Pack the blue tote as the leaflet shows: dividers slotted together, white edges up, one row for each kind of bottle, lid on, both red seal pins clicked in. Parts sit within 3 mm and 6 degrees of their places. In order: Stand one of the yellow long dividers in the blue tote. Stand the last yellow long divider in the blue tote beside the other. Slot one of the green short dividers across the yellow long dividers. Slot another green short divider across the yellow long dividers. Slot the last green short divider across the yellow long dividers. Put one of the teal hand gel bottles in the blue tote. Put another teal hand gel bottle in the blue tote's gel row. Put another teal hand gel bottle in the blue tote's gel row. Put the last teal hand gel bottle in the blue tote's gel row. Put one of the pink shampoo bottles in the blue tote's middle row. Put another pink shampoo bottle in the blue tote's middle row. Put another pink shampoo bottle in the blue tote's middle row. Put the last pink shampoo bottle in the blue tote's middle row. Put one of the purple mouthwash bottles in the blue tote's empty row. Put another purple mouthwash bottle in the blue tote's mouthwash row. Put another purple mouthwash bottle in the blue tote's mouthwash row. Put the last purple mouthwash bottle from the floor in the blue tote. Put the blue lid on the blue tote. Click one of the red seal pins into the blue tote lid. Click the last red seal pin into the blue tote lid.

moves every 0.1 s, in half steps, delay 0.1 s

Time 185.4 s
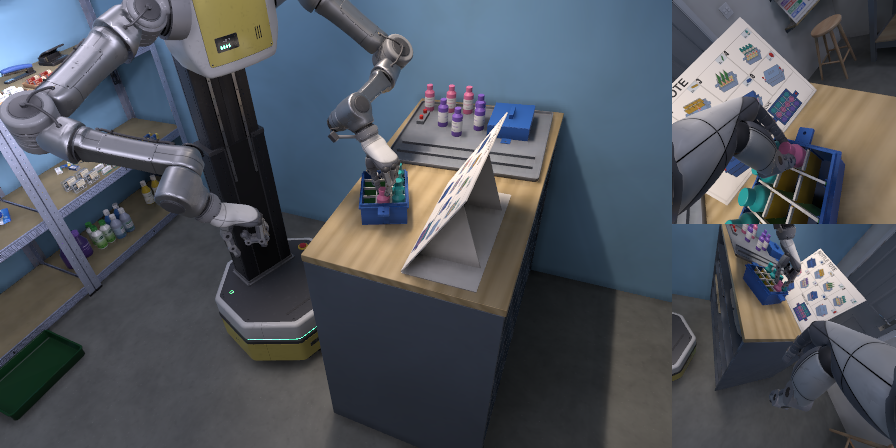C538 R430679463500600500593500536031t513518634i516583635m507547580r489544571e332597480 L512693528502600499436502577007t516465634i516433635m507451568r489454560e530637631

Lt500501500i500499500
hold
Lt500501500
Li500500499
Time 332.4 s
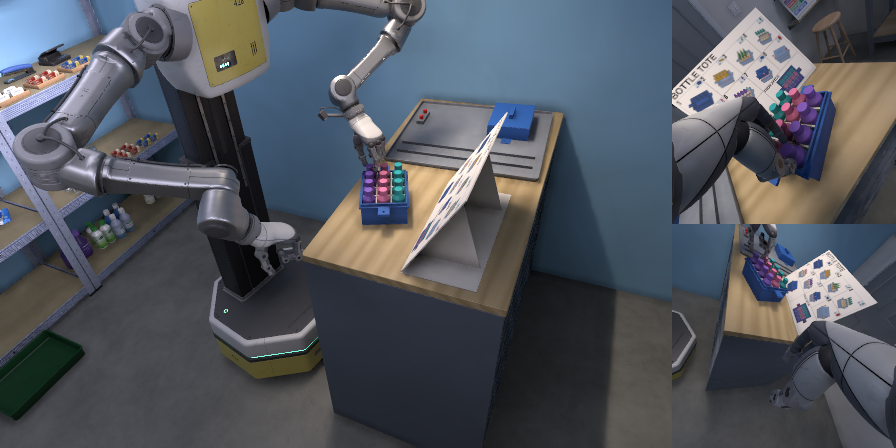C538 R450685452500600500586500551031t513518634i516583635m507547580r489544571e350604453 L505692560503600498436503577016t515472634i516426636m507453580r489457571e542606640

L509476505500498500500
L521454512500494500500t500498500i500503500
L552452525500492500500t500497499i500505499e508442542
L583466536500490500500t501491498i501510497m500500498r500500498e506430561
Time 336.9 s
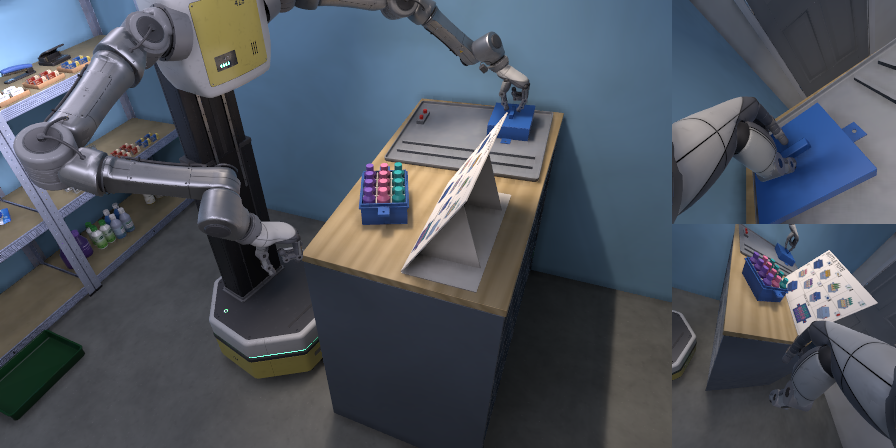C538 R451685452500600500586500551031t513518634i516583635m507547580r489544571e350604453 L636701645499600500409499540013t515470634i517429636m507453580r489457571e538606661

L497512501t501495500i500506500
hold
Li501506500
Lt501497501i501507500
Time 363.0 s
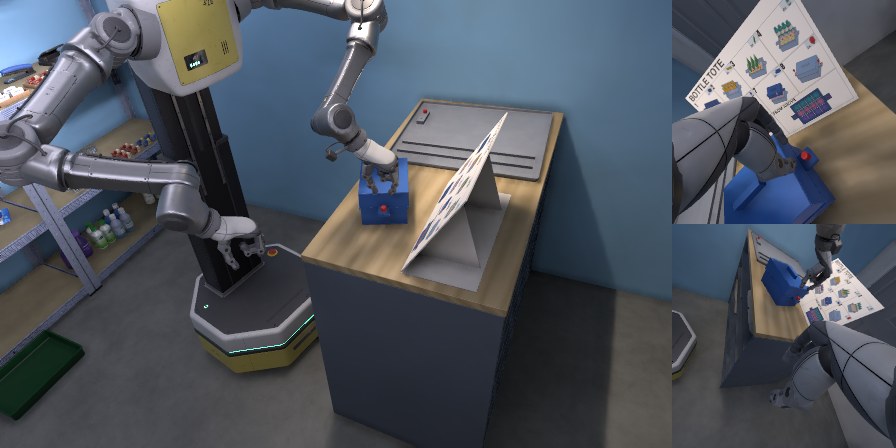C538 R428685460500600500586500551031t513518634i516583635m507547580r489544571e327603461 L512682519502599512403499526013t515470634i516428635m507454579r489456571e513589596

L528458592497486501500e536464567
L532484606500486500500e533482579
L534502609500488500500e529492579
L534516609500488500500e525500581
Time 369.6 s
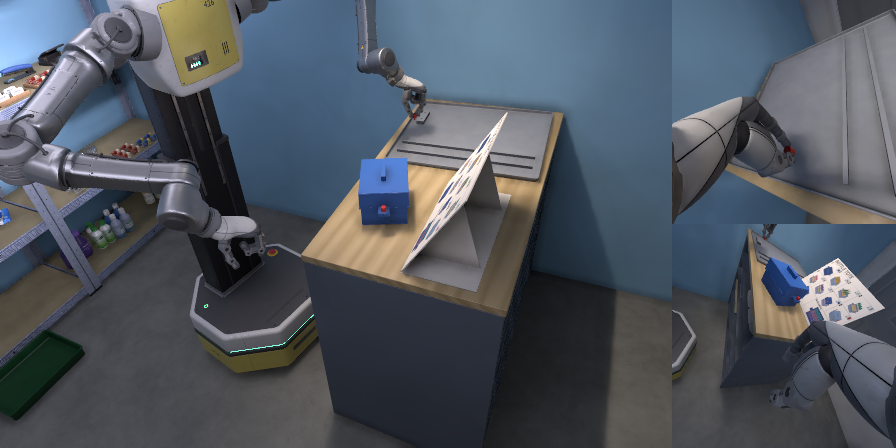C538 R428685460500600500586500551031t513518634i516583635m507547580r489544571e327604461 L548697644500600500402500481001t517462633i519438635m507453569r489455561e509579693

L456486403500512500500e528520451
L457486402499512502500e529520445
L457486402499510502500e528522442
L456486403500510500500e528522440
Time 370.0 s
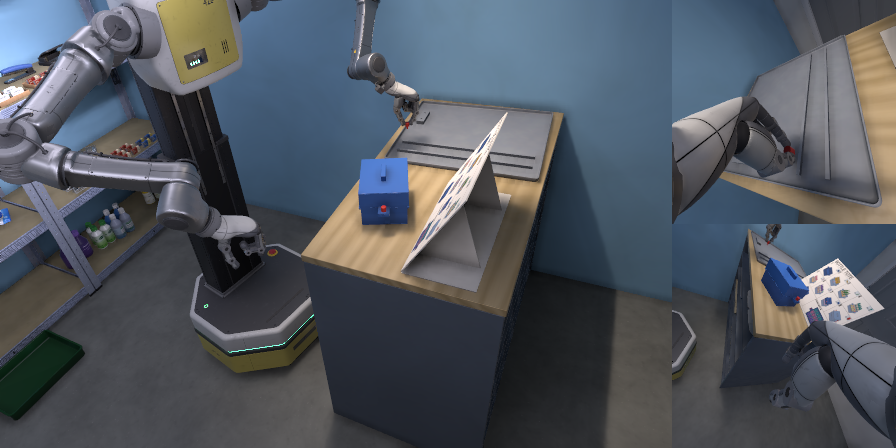C538 R428685460500600500586500551031t513518634i516583635m507547580r489544571e328604461 L539694623500600500401500489002t517462633i519438635m507452567r489454560e515583683

L456482403498510499500e526522434
L456484403500512500500e526520427
L456486403500512500500
L457486402500510500500
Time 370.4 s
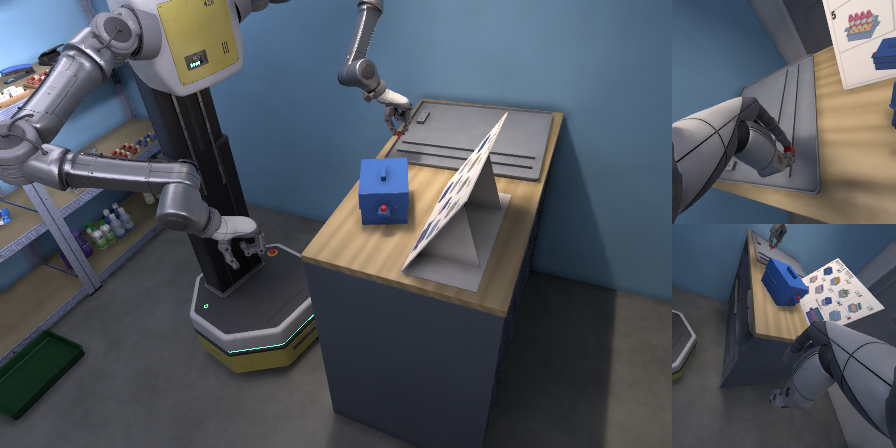C538 R428685460500600500586500551031t513518634i516583635m507547580r489544571e327603461 L530691602500600500400500497002t517462633i519438635m507452567r489454560e520587668

L458486404500510500500e517522418
L459486407500510500500e515516414
L463488416500510500500e510514423
L469494429500510500500e505514431
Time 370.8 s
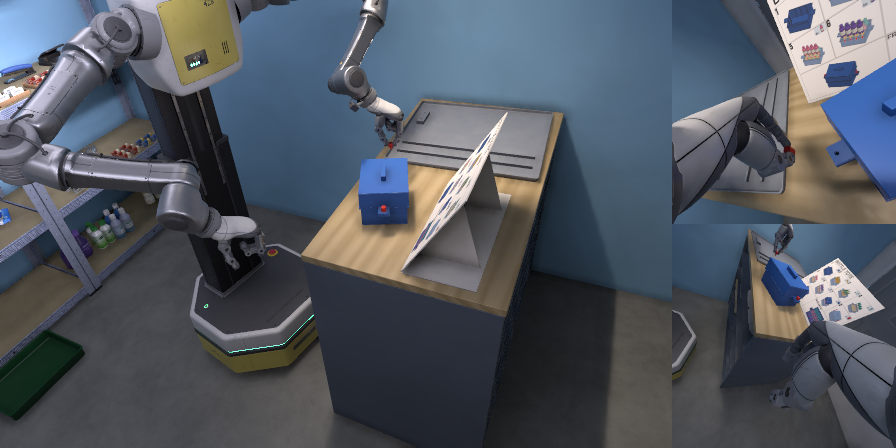C538 R428685460500600500586500551031t513518634i516583635m507547580r489544571e327604461 L521688581500600500400500504002t517462633i519438635m507452567r489454560e523592651

L477502448500508500500
L484510468497506501500
L490508485
Lt505481493r500499500
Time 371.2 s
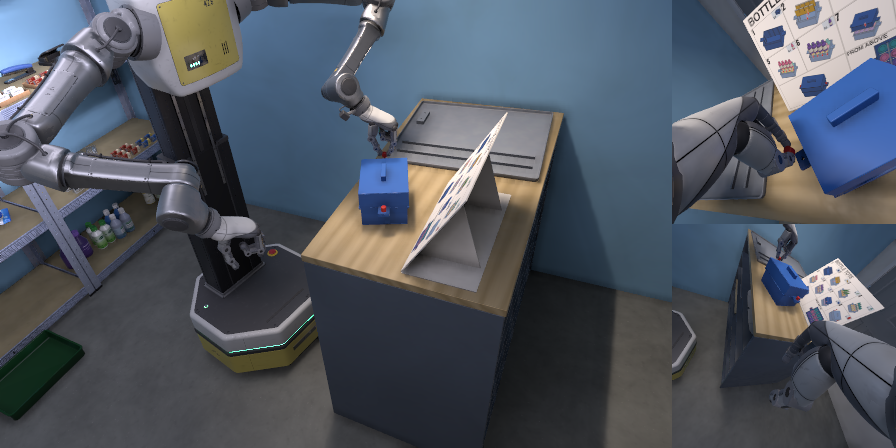C538 R428685460500600500586500551031t513518634i516583635m507547580r489544571e327604461 L517689571500600500400500510002t517462633i519438635m507452567r489454560e523595644

L501500503500500500500
Lt505481493
L499500502t505481493
L500510504502500501500t505481493
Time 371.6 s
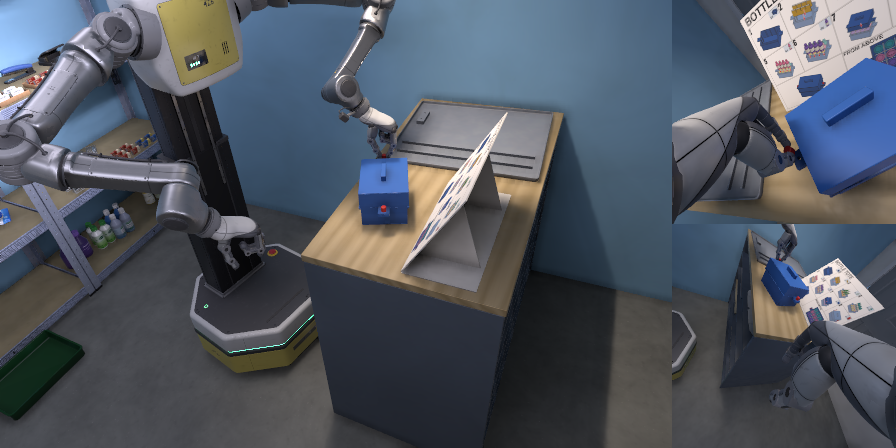C538 R428685460500600500586500551031t513518634i516583635m507547580r489544571e327604461 L517690571500600500400500510002t517462633i519438635m507452567r489453560e523595644

L501522505t506481493
L501524505503500499500t506481493
L501520503t506481493
L501518503t506481493
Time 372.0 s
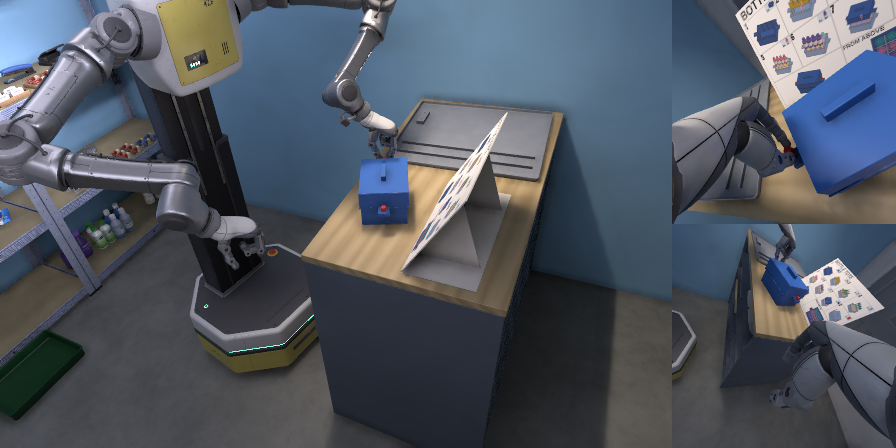C538 R428685460500600500586500551031t513518634i516583635m507547580r489544571e327604461 L517694571500600502400499510002t517462633i519438635m507452567r489453560e522598643

L498516503t506481493e499506490
L498508503t506481493e500502493
Lt506481493
Lt506481493
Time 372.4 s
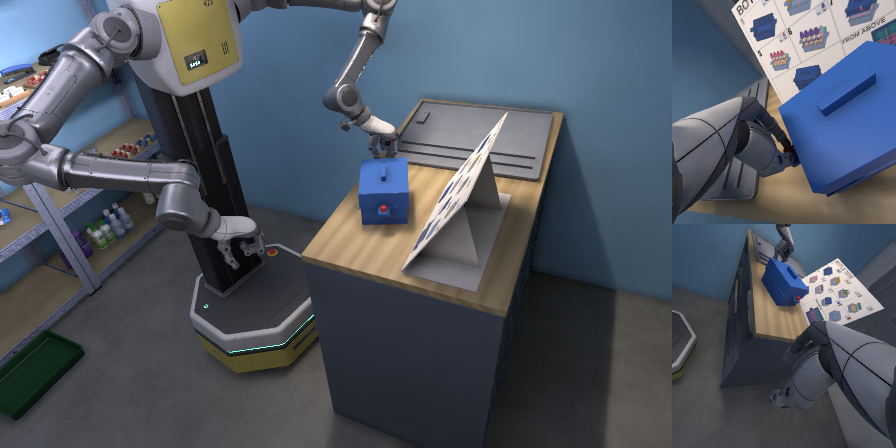C538 R428685460500600500586500551031t513518634i516583635m507547580r489544571e327604461 L517696571500600502400499510001t517462633i519437635m507452567r489453560e522599642

Lt507481493
L499504502t507477491i502523490m500500501
L499510502t508465483i505534481
L499516502t509464482i504536479
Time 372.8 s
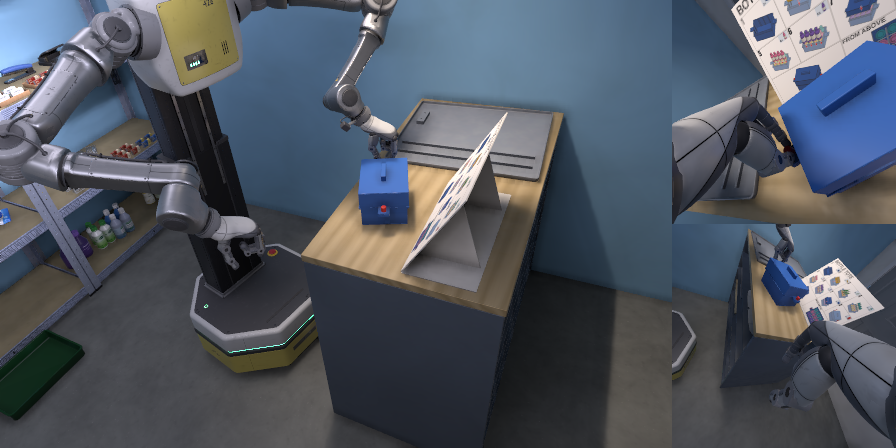C538 R428685460500600500586500551031t513518634i516583635m507547580r489544571e327604461 L517697571500600502400500510000t517461633i524438635m507452568r489453560e522599642

L499518502t509465482i501538477
L498520503501500503500t509465482i505537479m500500499
L497522505t509464482i507536481
L496524507t504465482i508537479
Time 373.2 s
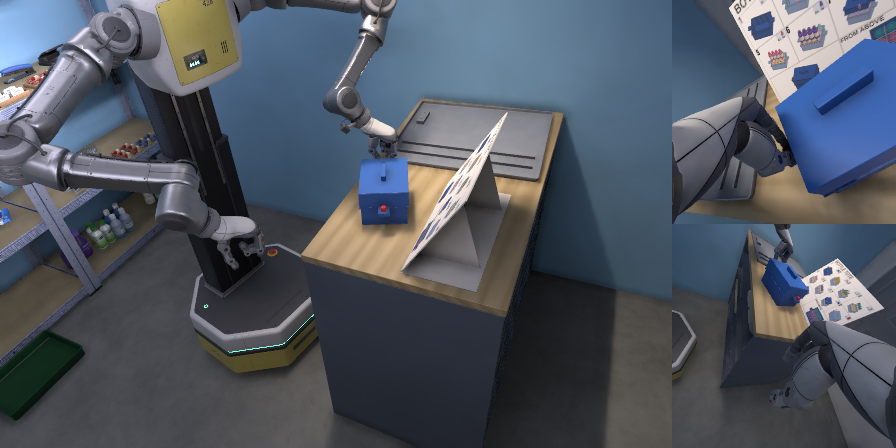C538 R428685460500600500586500551031t513518634i516583635m507547580r489544571e327604461 L517698570499600502401499510000t517460633i517437635m507452568r489453560e522600641

Lt504465482
Lt504465482
L497512505t504465482
L497506505t504465482
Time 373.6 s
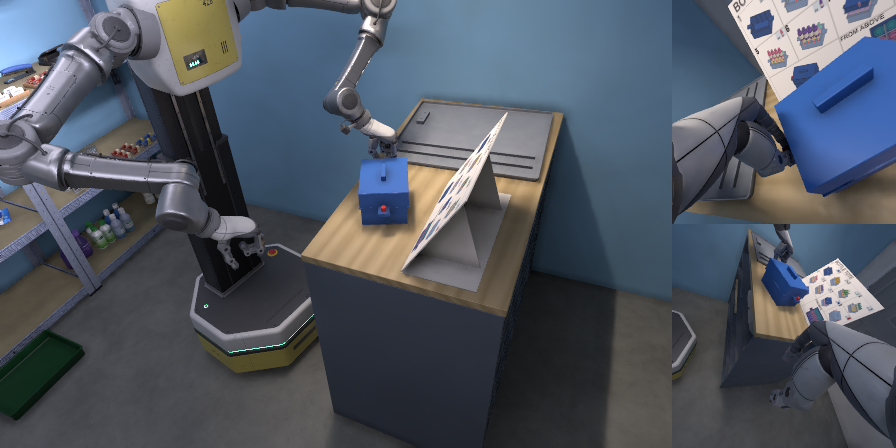C538 R428685460500600500586500551031t513518634i516583635m507547580r489544571e328604461 L517699571500600501401499510000t517461633i517437635m507452567r489453560e522601641

L499500506t504465482
L500494504t504465482
Lt504465482
Lt505465482
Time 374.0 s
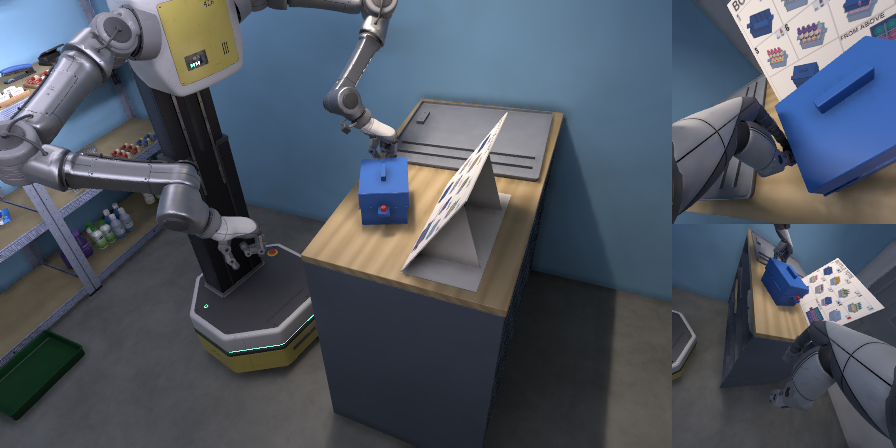C538 R428685460500600500586500551031t513518634i516583635m507547580r489544571e327604461 L517698571499600502401498510000t517461633i517437635m507452567r489453560e522600642

Lt505464482
Lt505465482
Lt505465482
L500498504t505464482
L501500503t503473488i506529486
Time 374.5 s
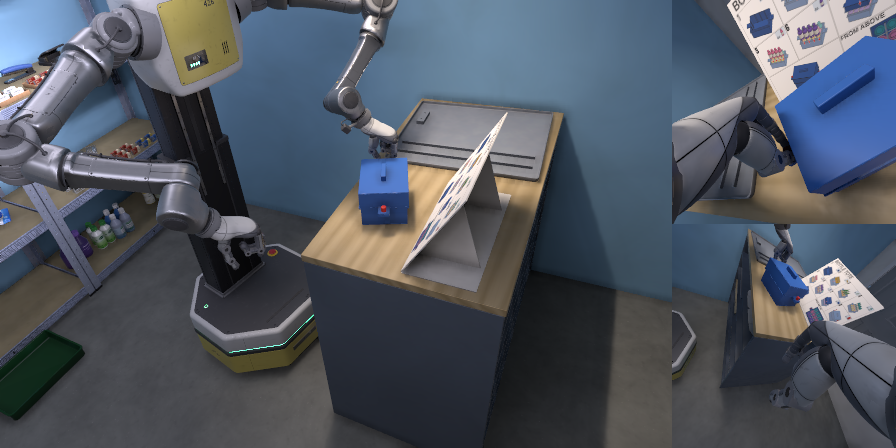C538 R428685460500600500586500551031t513518634i516583635m507547580r489544571e327603461 L517698571499600502401498510000t517461633i517437635m507452567r489453560e522600642

Lt501490497i502510497
Lt500501500i500499500
L501502503
hold
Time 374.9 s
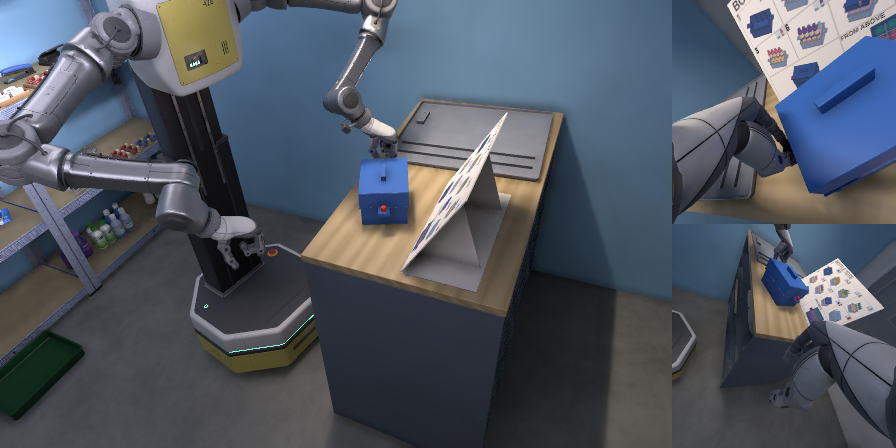C538 R428685460500600500586500551031t513518634i516583635m507547580r489544571e327604461 L517698571499600502401498510004t516463634i517436635m507452567r489453560e522600642

Lt500500499i500499500
L498500503t500502500i500497500
Lt499503500i499495500
hold
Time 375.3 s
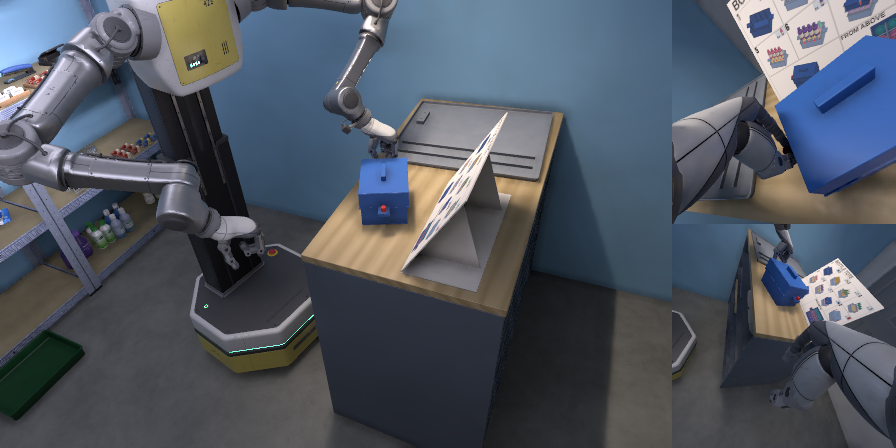C538 R428685460500600500586500551031t513518634i516583635m507547580r489544571e327604461 L517698571499600502401498510007t516465633i517433635m507452567r489453560e522600642

Lt499503500i499498500m500501503r500501503
L499496502t500503500i500498500m500501504r500501506
L499480502t499504501i500498500m500501509e503484495
L500466504i500498500m500499506r500501506e505472499
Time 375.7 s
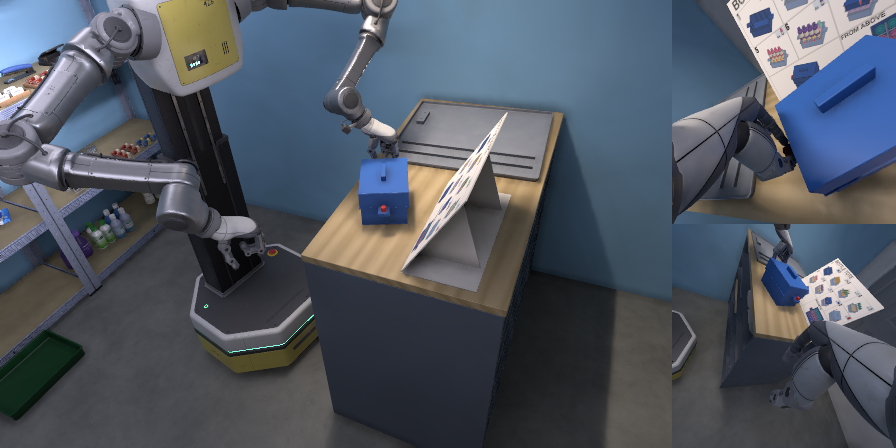C538 R428685460500600500586500551031t513518634i516583635m507547580r489544571e327604461 L517697571499600502401498510012t515469634i516429635m507453572r489454566e522599642

L500464512m500500504r500502505
L501470519m499500502
L501482514m499500502r500501502
Lm500500502
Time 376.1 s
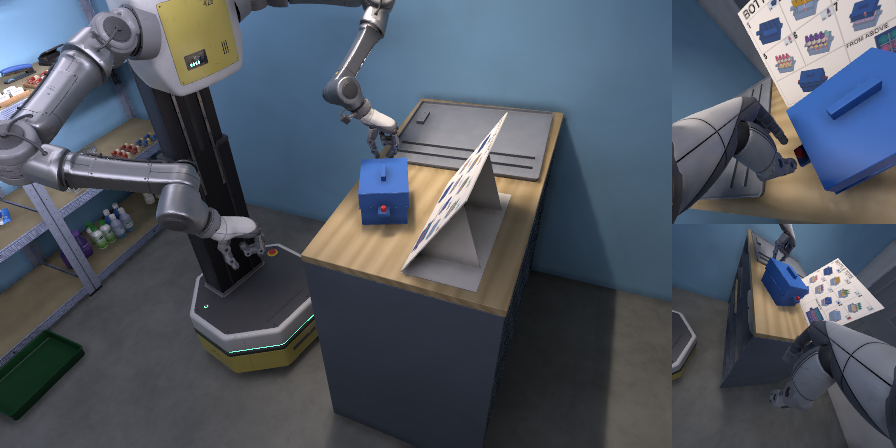C538 R428685460500600500586500551031t513518634i516583635m507547580r489544571e327603461 L517691574499600502401498510015t515471634i516428635m507453577r489456570e523595645

L499498502m500500502
Lm500500502r500500501
Lm500500502
Lm500500502
L500500504
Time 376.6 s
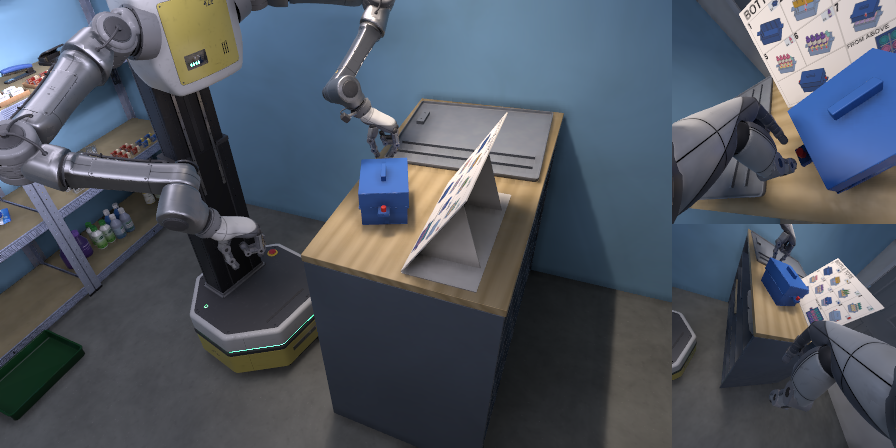C538 R428685460500600500586500551031t513518634i516583635m507547580r489544571e327603461 L517691573499600502401498510014t515471634i516428635m507453579r489456572e523594645

hold
L500500504
hold
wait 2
L499476513t500503500i500497500
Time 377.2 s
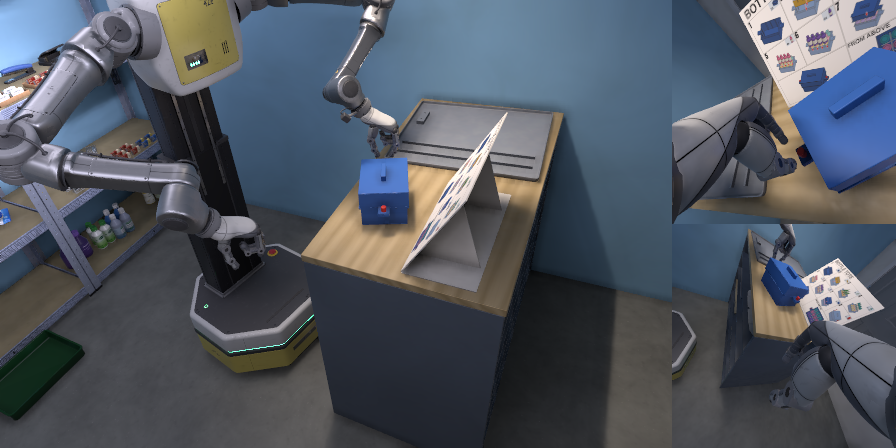C538 R428685460500600500586500551031t513518634i516583635m507547580r489544571e327603461 L517691574499600502401498510014t515471634i516428635m507453580r489456572e523595645

L501452526t499507500i500493500
L502432545t499510500i500490500e502448545
L503424559t498511500i499489500e498438559
L503426559t499510500i500490500e494440563
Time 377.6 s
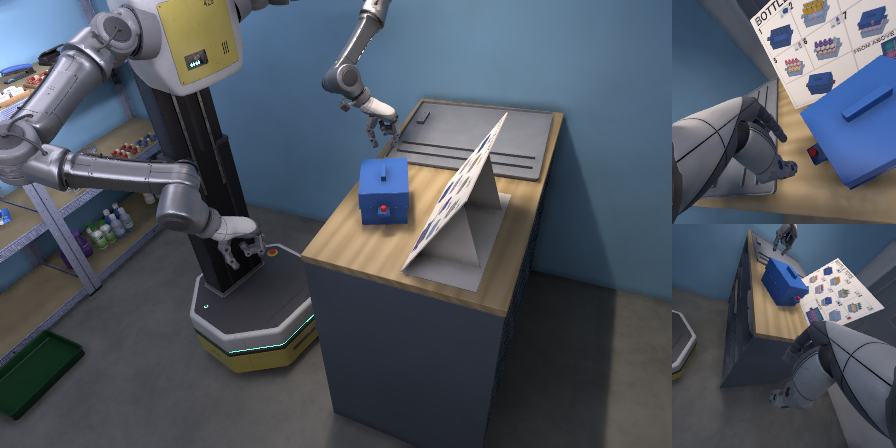C538 R428685460500600500586500551031t513518634i516583635m507547580r489544571e327604461 L518680581499600502401499510026t514478634i517420635m507453580r489456572e523584656

L502436552e491448560
L502448540
L502464529
L501478514
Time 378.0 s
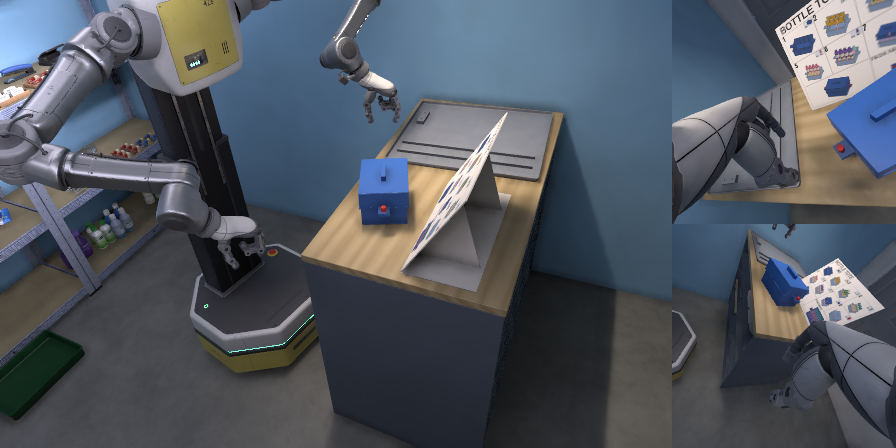C538 R428685460500600500586500551031t513518634i516583635m507547580r489544571e327604461 L519668590499600502401499510038t512486634i517412635m507453580r489456572e521575667

hold
hold
hold
hold
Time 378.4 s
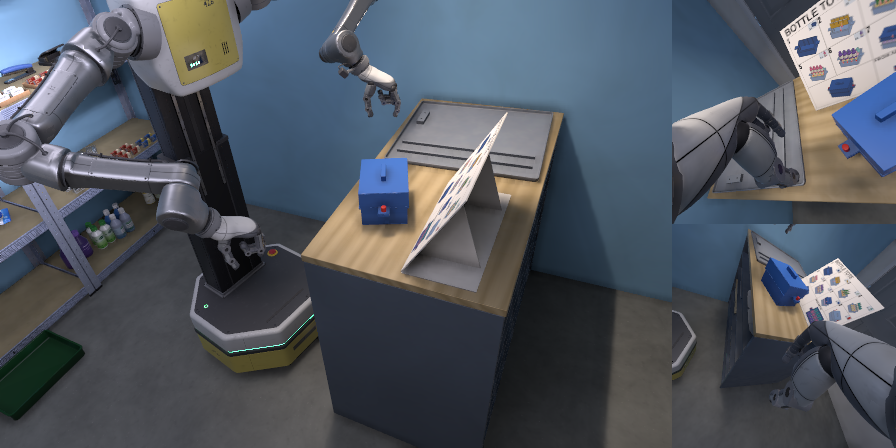C538 R428685460500600500586500551031t513518634i516583635m507547580r489544571e327604461 L519666591498600502401498510038t512486634i517412635m507453580r489456572e521575668

hold
hold
hold
hold
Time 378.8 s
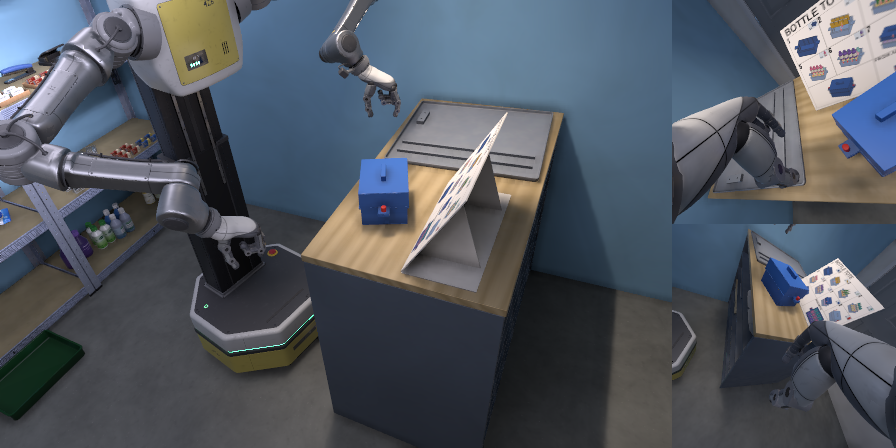C538 R428685460500600500586500551031t513518634i516583635m507547580r489544571e327604461 L519666591499600502401498510038t512486634i517412635m507453580r489456572e521575668

hold
hold
hold
hold
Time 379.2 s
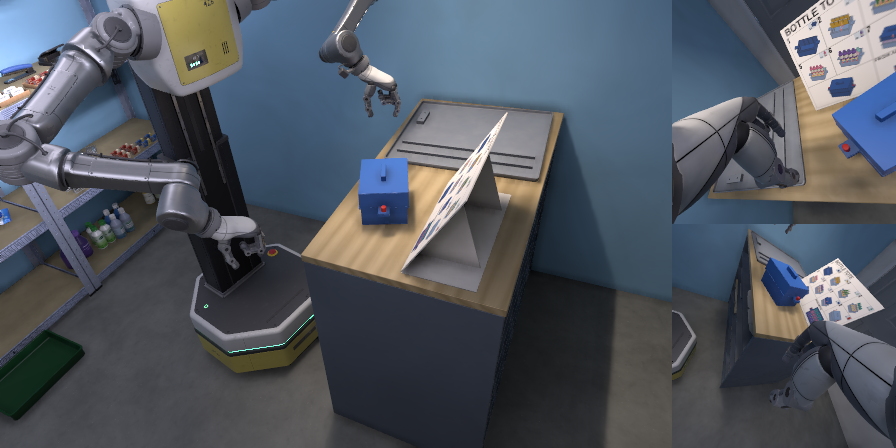C538 R428685460500600500586500551031t513518634i516583635m507547580r489544571e327604461 L519666591499600502401498510038t512486634i517412635m507453580r489456572e521575668

done
